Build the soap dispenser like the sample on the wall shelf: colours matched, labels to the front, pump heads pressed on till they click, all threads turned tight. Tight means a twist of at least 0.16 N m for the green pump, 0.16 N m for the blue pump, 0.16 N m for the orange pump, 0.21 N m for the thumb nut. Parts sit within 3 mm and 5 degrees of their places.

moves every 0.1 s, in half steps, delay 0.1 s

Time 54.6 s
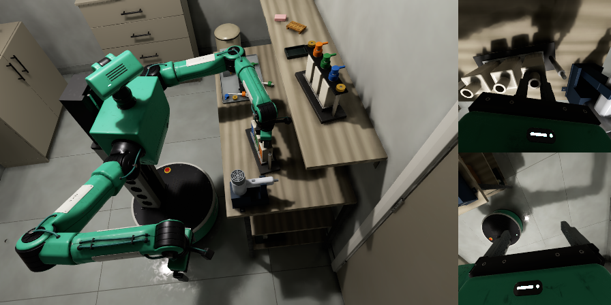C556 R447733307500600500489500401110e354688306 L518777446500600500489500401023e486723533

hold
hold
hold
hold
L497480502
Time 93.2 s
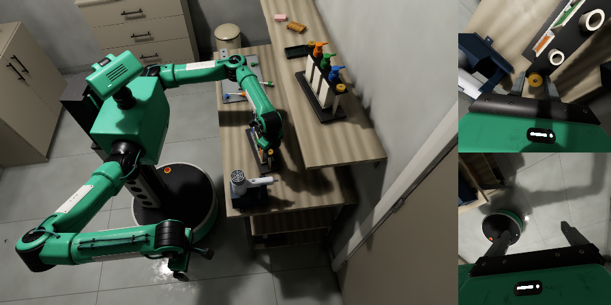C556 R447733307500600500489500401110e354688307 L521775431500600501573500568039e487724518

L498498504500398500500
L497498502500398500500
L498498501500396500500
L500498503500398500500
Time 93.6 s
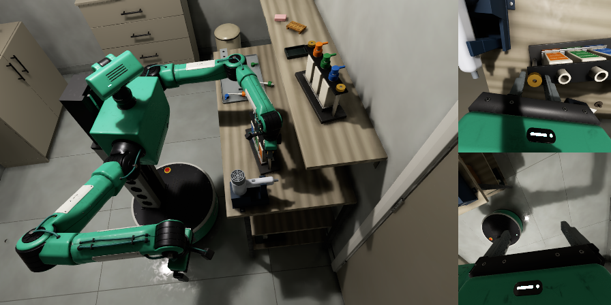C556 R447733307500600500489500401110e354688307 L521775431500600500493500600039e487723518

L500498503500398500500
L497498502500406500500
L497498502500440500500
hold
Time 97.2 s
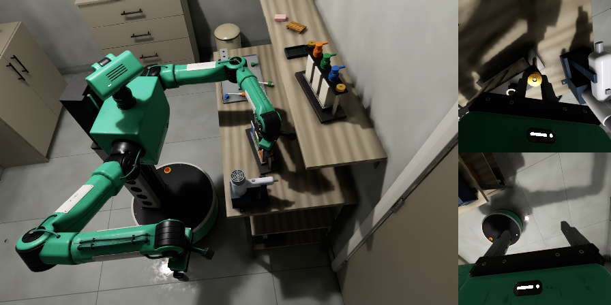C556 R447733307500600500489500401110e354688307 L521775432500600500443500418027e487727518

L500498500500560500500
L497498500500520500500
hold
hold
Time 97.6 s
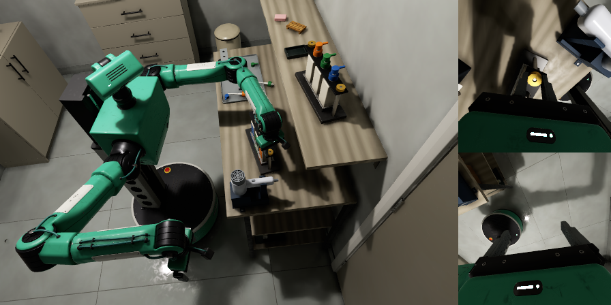C556 R447733307500600500489500401110e354688307 L521775432500600501412500453027e487727518

L497498500499500498512
hold
hold
hold
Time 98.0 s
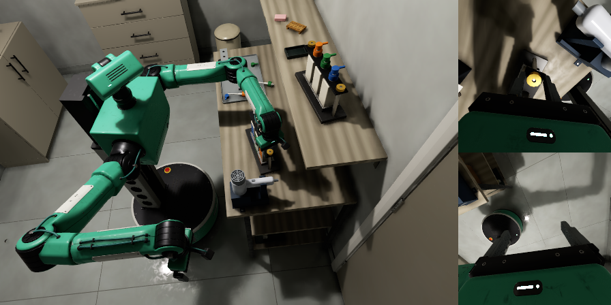C556 R447733307500600500489500401110e354688307 L521775431501600500412501453039e487727518

L500498503500492500500
L500498503500456500500
L498498501500418500500
L498498501500400500500
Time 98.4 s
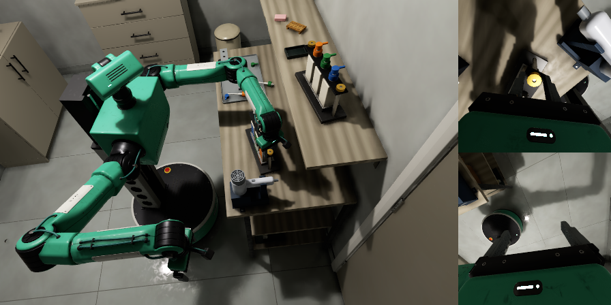C556 R447733307500600500489500401110e354688307 L521775432501600500419501441039e487727518

L498498501500396500500
L497498502499398498500
L497498502499396498500
L500498503500396500500
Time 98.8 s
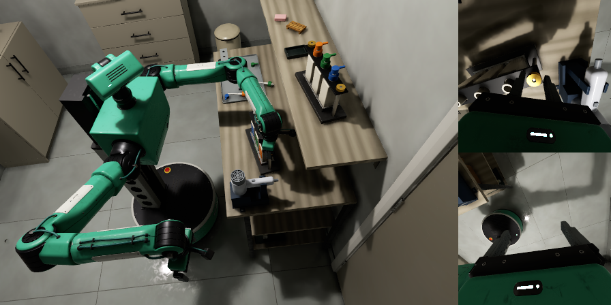C556 R447733307500600500489500401110e354688307 L521775431500600501474501404039e487727518

L500498503500398500500
L498498501499398498500
L498498501499396498500e499490498
L497498502500398500500
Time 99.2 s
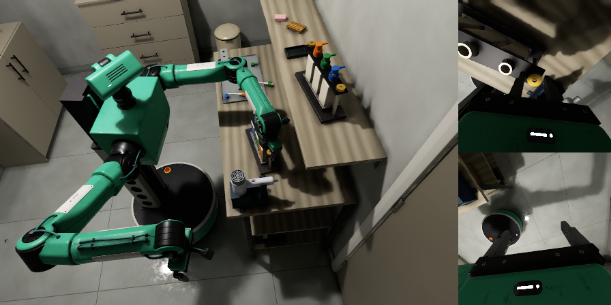C556 R447733307500600500489500401110e354688307 L521775431501600501558500419039e487726518

L497498502500398500500
L498498501499396498500
L500498503499398498500
L500498503500398500500
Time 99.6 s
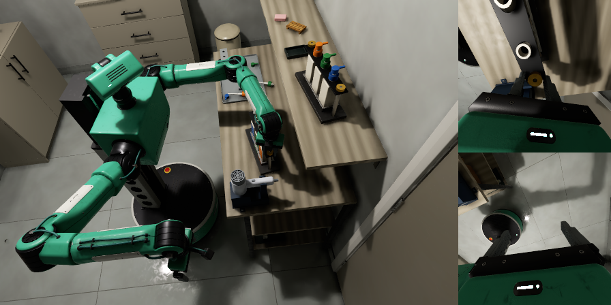C556 R447733307500600500489500401110e354688307 L521775431500600501597500474039e487724517

L500498503500398500500
L497498502499398498500
L497498502499398498500
L498498501500398500500
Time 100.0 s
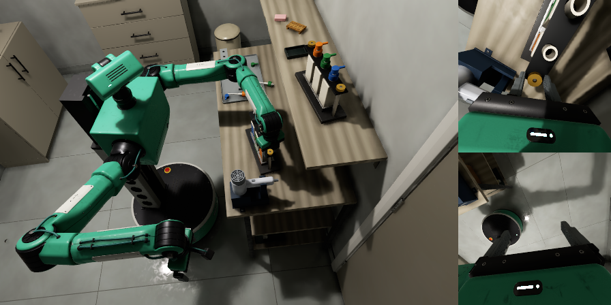C556 R447733307500600500489500401110e354688307 L521775431500600501581500558039e487724518

L500498503500398500500
L500498503500396500500
L498498504499396498500
L497498502499398498500
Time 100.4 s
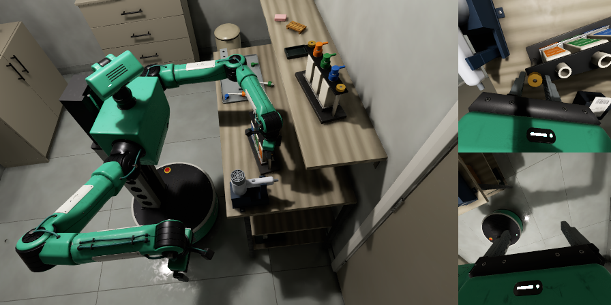C556 R447733307500600500489500401110e354688307 L521775431500600500517500599039e487723518

L497498502500398500500
L498498501500398500500
L498498501500396500500
L500498503500398500500
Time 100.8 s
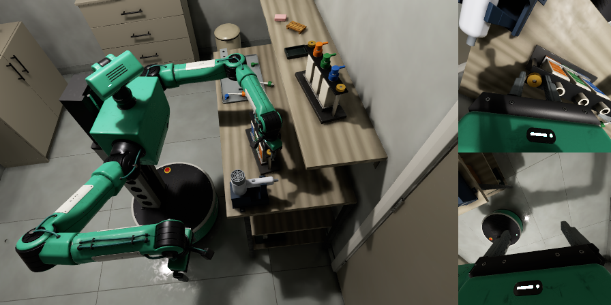C556 R447733307500600500489500401110e354688307 L521775431500600500442500581039e487723518

L500498503500406500500
L497498502500442500500
L497498502500480500500
hold
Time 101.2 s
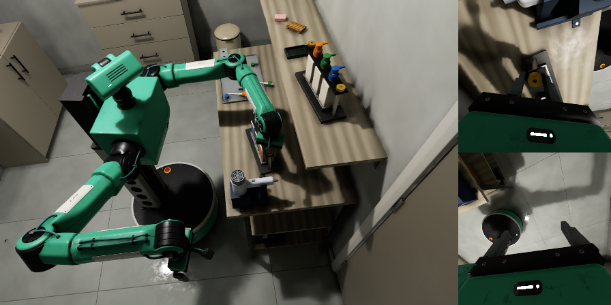C556 R447733307500600500489500401110e354688307 L521775431500600500405500531039e487722518

L500498503500500500486
hold
hold
hold
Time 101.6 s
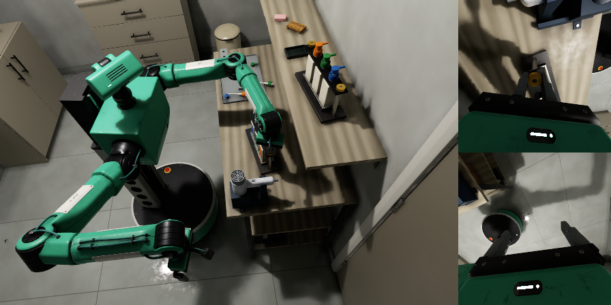C556 R447733307500600500489500401110e354688307 L521775432500600500404500529027e487722518

L498498501500508500500
L498498501500544500500
L498498501500582500500
L498498501500600500500
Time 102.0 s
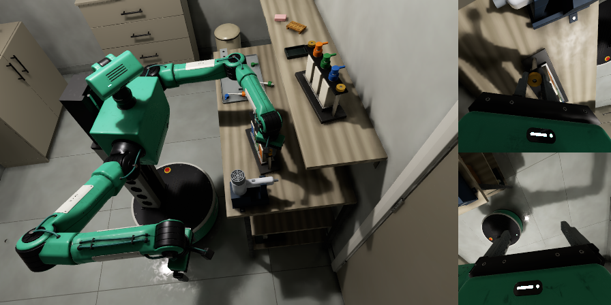C556 R447733307500600500489500401110e354688307 L521775432500600500413500550027e487722518

L498498501500604500500
L498498501498604501500
L498498501498602501500
L498498501500604500497
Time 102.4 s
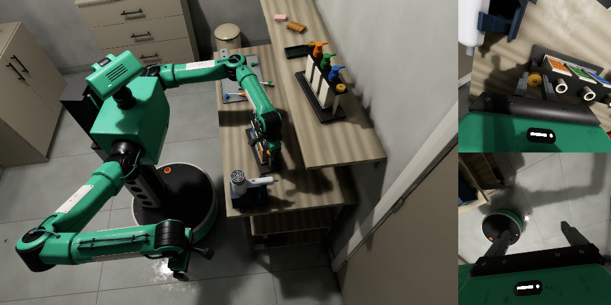C556 R447733307500600500489500401110e354688307 L521775432500600500474500597027e487723518

L498498501500602500500
L498498501500602500500
L498498501500604500500
L498498501500604500500
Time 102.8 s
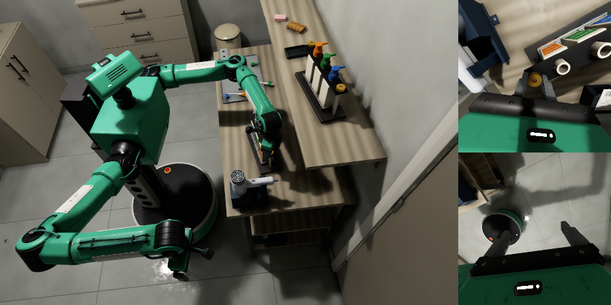C556 R447733307500600500489500401110e354688307 L521775432500600501540500592027e487724518

L498498501498604501500
L497498500498602501500
L497498500500604500500
L498498501500602500500
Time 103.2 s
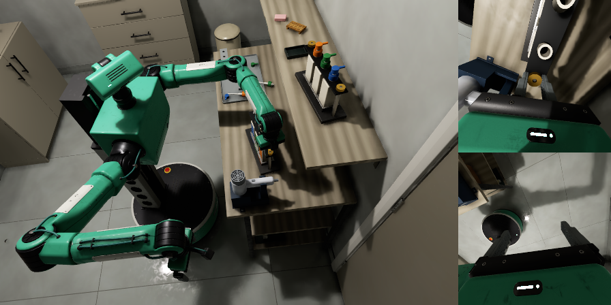C556 R447733307500600500489500401110e354688307 L521775432500600501597500526027e487725518

L498498501498602501500
L497498502498602501500
L497498502500604500500
L497498502500604500500
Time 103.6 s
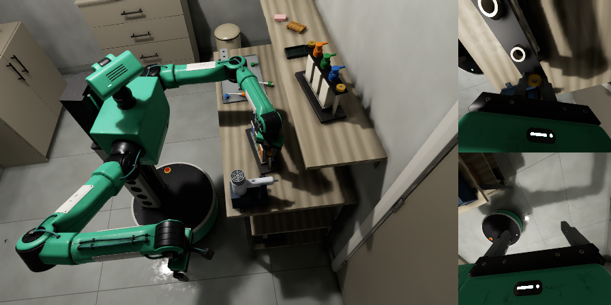C556 R447733307500600500489500401110e354688307 L521776432500600501587500450027e487726518

L497498500500602500500
L496498501500602500500
L496498501498604501500
L497498502500602503500
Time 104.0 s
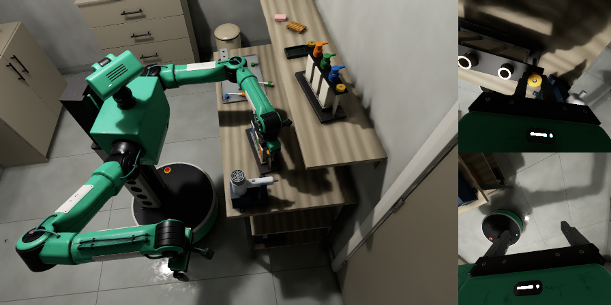C556 R447733307500600500489500401110e354688307 L521776432501600501535500406027e487726518

L497498502500604500500
L498498501500604500500
L498498501500602500500
L498498501500602500500
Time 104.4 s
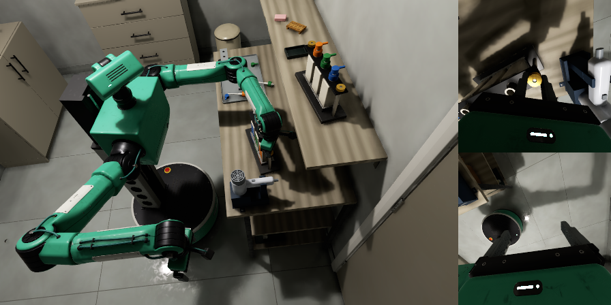C556 R447733307500600500489500401110e354688307 L521776432501600500450501413027e487727518

L497498502500598500500
L497498502500560500500
hold
L497498502500502500500
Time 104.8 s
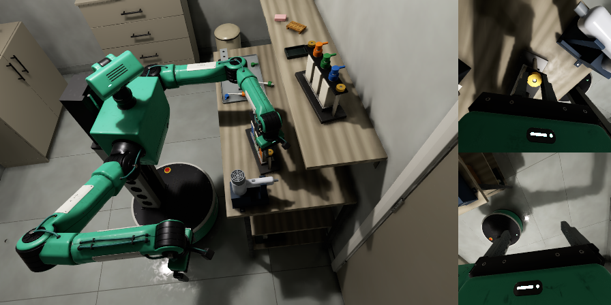C556 R447733307500600500489500401110e354688307 L521776432501600500412501453027e487727518

hold
L497498502500500500512
hold
L498498501
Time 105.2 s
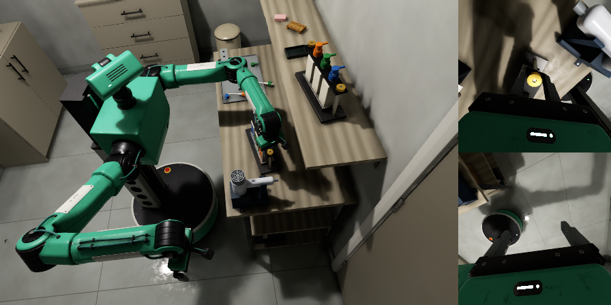C556 R447733307500600500489500401110e354688307 L521776432501600500412501453039e487727518

hold
L498498501500492500500
L497498502500456500500
L498498504500418500500
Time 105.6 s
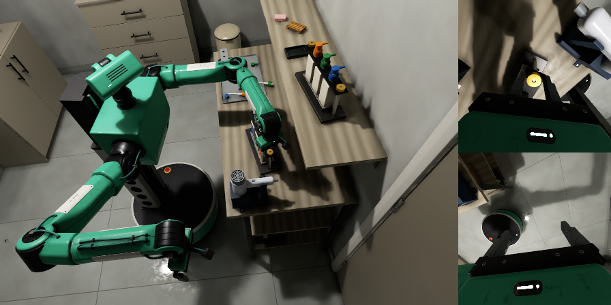C556 R447733307500600500489500401110e354688307 L521776431501600500415501447039e487727518

L500498503500400500500
L498498501500396500500
L498498501500398500500
L498498501499396498500
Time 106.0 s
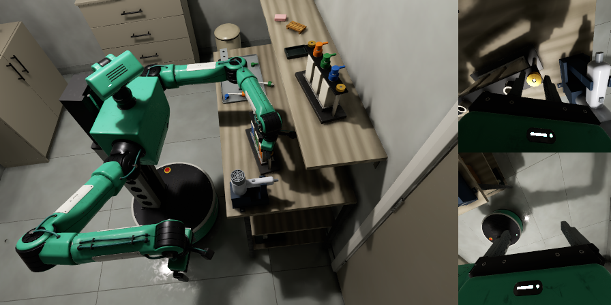C556 R447733307500600500489500401110e354688307 L521776431500600501474501404039e487727518

L498498501499398498500
L498498504500398500500
L498498504500396500500
L498498501500396500500
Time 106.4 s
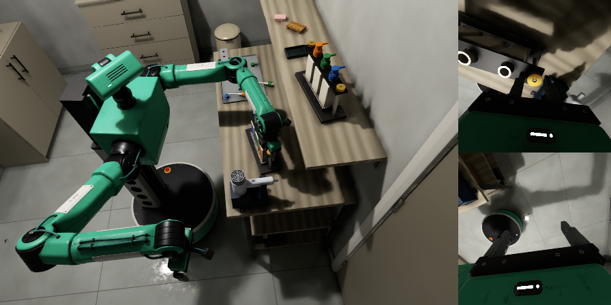C556 R447733307500600500489500401110e354688307 L521776432500600501549501413039e487727518

L498498501499396498500
L498498501499398498500e501492494
L500498503500398500500
L498498504500398500500
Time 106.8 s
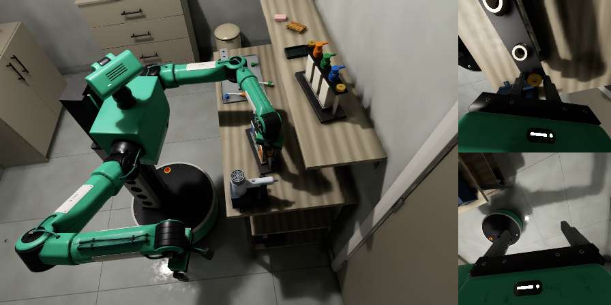C556 R447733307500600500489500401110e354688306 L521775431500600501597500474039e487726518

L497500502500398500500
L498496501499398498500
L498496501499396498500
L500498503500396500500
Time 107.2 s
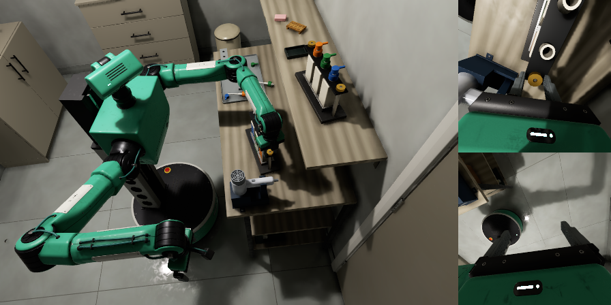C556 R447733307500600500489500401110e354688306 L521776431500600500587500549039e487725518

L500498503500396500500
L498498501500396500500
L497498502500398500500
L498498504500398500500
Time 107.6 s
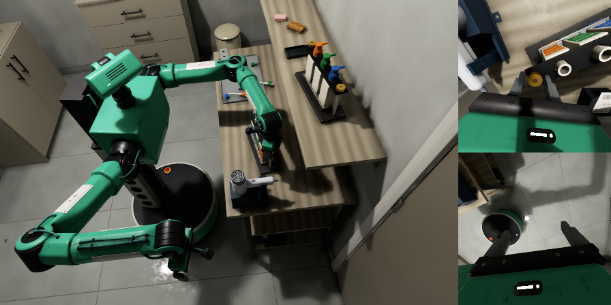C556 R447733307500600500489500401110e354688306 L521776431500600500527500596039e487725518

L498498504499396498500
L498498501500404500500
L498498501500440500500
hold
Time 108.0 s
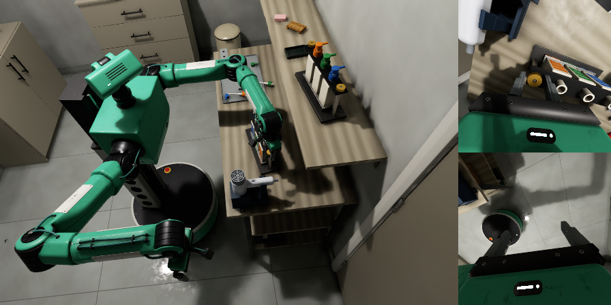C556 R447733307500600500489500401110e354688306 L521776431500600500456500590039e487724518

L498498504500498500500
L498498504500500500494
hold
L498498501500500500494
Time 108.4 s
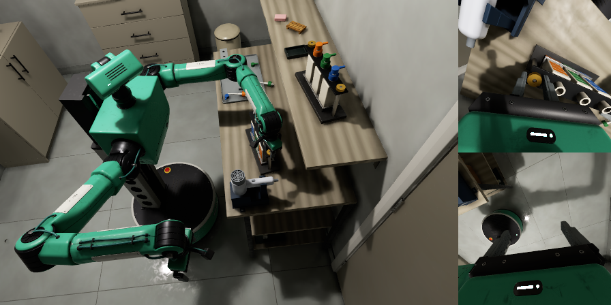C556 R447733307500600500489500401110e354688306 L521776432500600500453500588033e487724518

hold
L498498501500500500494
hold
L498498501500508500494
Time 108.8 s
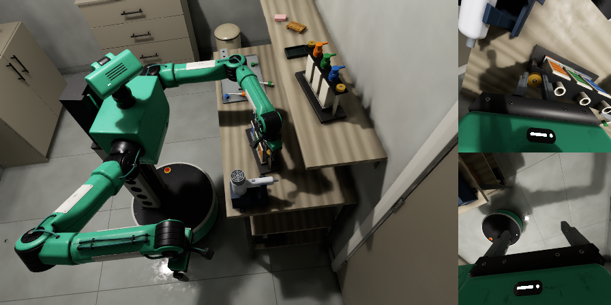C556 R447733307500600500489500401110e354688306 L521776432500600500453500588027e487724518

L498498501500546500500
L498498501500584500500
L498498501500600500500
L498498501500604500500
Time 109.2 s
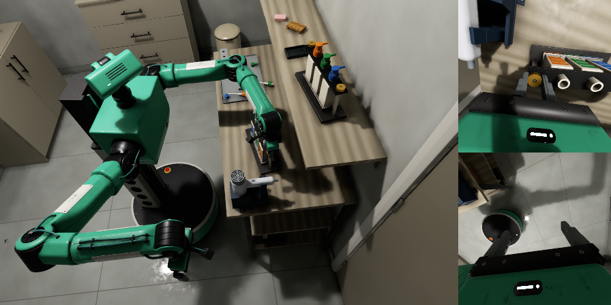C556 R447733307500600500489500401110e354688306 L521776432500600500494500600027e487724518

L498498501500604500500
L498498501500606500500
L498498501500606500500
L498498501500604500500
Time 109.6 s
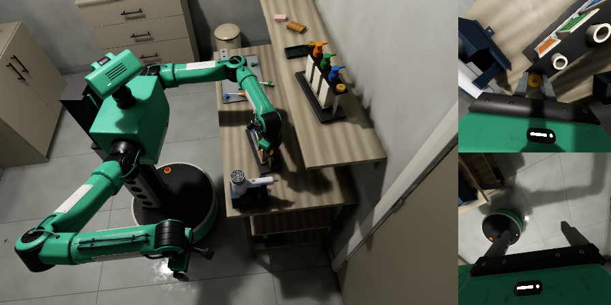C556 R447733307500600500489500401110e354688306 L521776432500600500568500573027e487725518

L497498500500604500500
L497498500500606500500
L497498500500606500500
L497498500500604500500
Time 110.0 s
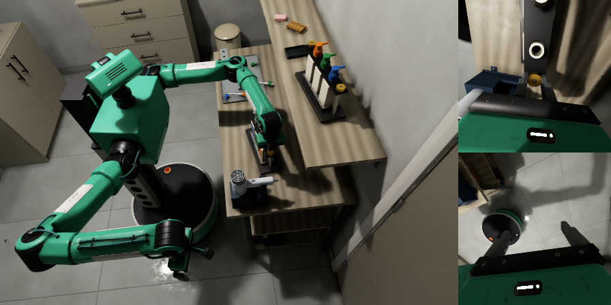C556 R447733307500600500489500401110e354688306 L521776432500600500600500503027e487726518

L497498500500606500500
L496498501500606500500
L496498501500604500500
L496498501500608500500
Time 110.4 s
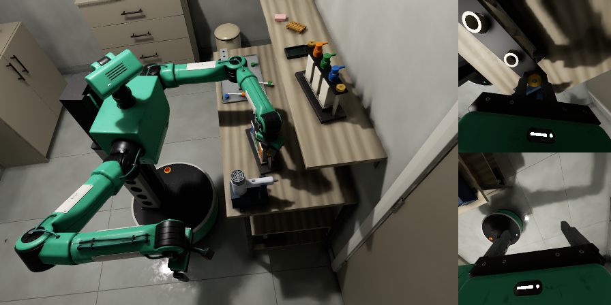C556 R447733307500600500489500401110e354688306 L521776432501600500571500430027e487726518

L496498501500604500500
L496498501500606500500
L496498501500608500500
L498498501500612500500
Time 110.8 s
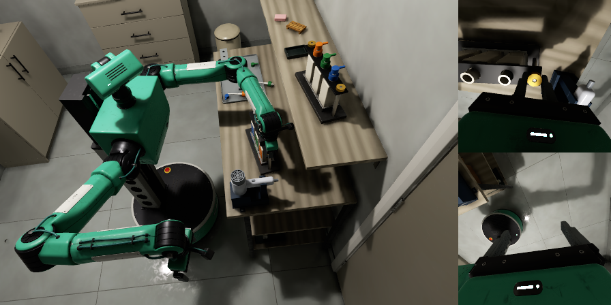C556 R447733307500600500489500401110e354688306 L521776432501600500501500400029e488726518

L498498501500610500494
L498498501500602500500
L498498501500562500500
L498498501500524500500
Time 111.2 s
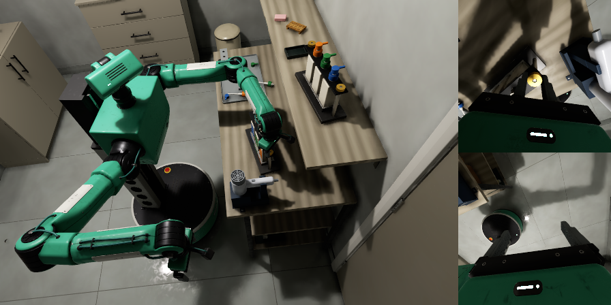C556 R447733307500600500489500401110e354688306 L521776432501600500433500426029e487727518

L497498502500506500494
hold
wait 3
L497498502500500500511
hold
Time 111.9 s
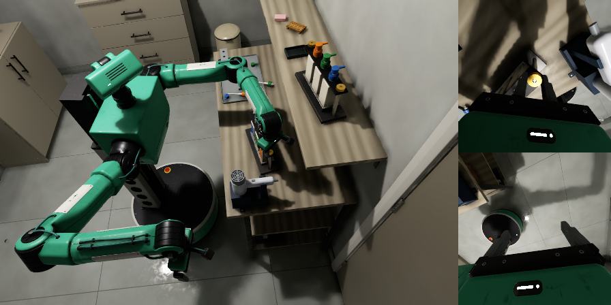C556 R447733307500600500489500401110e354688306 L521776432501600500430500429028e488727518

hold
hold
hold
hold
L498480501
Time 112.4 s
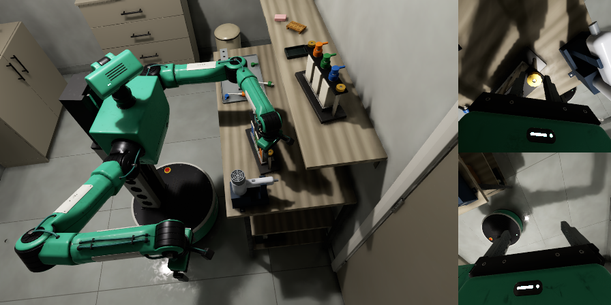C556 R447733307500600500489500401110e354688306 L521776432500600500430500429039e488727518

L497462507500500500505
L496458537496492501500
L495466569490482502507
L496476596486476505500
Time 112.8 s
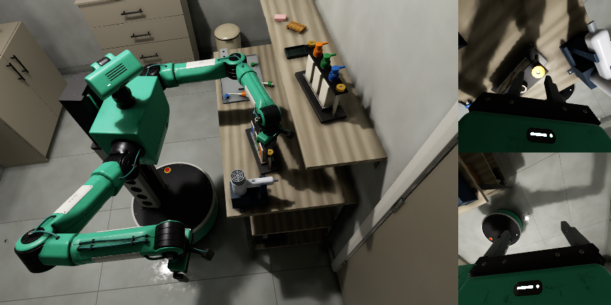C556 R447733306500600500489500401110e354688306 L521769437500600498433499426051e487724522

L495484608486472508506
L492490611486472508500
L486494610489472508506
L477498606490474510500
